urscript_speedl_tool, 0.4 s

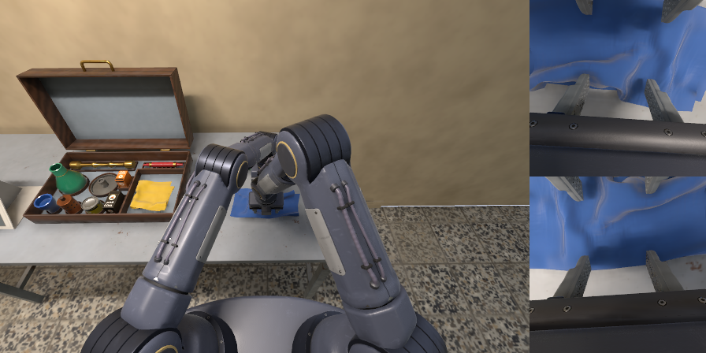R 5 758 443, 0 98 21, 100 0 0, 68. L 7 766 528, 0 98 -20, -100 0 -1, 68. Base. Head 0 52. Camera 800, 0 79 62, 100 0 0

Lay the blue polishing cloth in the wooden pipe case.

speedl(in_tool([0.007, -0.001, 0.042, 0.00, 0.00, -0.01]), a=5) # right
rq_move(98) # right
speedl(in_tool([0.006, -0.002, 0.028, 0.00, 0.00, 0.00]), a=5) # left
rq_move(98) # left
set_base([0.000, 0.000, 0.000])
set_head([0.00, 0.00])
